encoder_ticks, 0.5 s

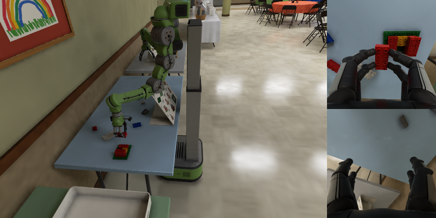R joints 46 -20 80 53 119 150 47, 360 -486 1043, 0 0 -100, 90 43 0, 126, tips 18 -74 147, 18 74 147, -18 74 147, -18 -74 147. L joints 48 -2 25 74 139 121 0, 351 493 863, 0 -1 -100, 0 100 -1, 25, tips 18 21 146, 18 -20 146, -18 -21 146, -18 21 146. Torso joints 831. Base. Camera -103 1434 1680, 14 -83 -54, -99 -13 -6
2573,1823,2956,2656,3396,3753,2577,126,18,-74,147,18,74,147,-18,74,147,-18,-74,147,2595,2027,2335,2894,3629,3430,2052,25,18,21,146,18,-20,146,-18,-21,146,-18,21,146,831,0,0,2048

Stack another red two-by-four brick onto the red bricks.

2573,1823,2956,2656,3396,3752,2578,126,18,-74,147,18,74,147,-18,74,147,-18,-74,147,2643,2111,2268,2808,3681,3322,2100,10,18,-2,135,18,15,127,-18,11,131,-18,-12,130,831,0,0,2048
